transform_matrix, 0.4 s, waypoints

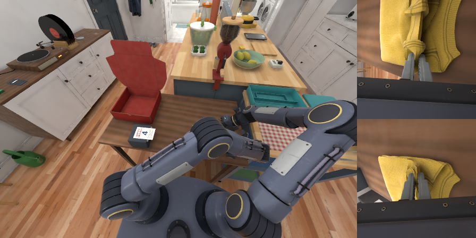R 490 -168 42, 1 61 -79, -1 -79 -61, 6. L 362 -169 43, 35 57 -74, 0 -79 -61, 7. Base. Camera 47 8 687, 60 9 -79, 15 -99 0
right matrix: 1.000 -0.011 0.006 0.490 -0.012 -0.790 0.613 -0.168 -0.002 -0.613 -0.790 0.042; gripper: 0.006
left matrix: 0.938 -0.004 0.347 0.362 -0.216 -0.791 0.573 -0.169 0.272 -0.612 -0.743 0.043; gripper: 0.007
base: 0.000 0.000 0.000

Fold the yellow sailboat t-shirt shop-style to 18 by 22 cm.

right matrix: 1.000 -0.006 -0.001 0.490 -0.005 -0.854 0.520 -0.168 -0.003 -0.520 -0.854 0.044; gripper: 0.044
left matrix: 0.938 -0.006 0.346 0.362 -0.184 -0.855 0.485 -0.170 0.293 -0.519 -0.803 0.045; gripper: 0.044
base: 0.000 -0.001 0.000
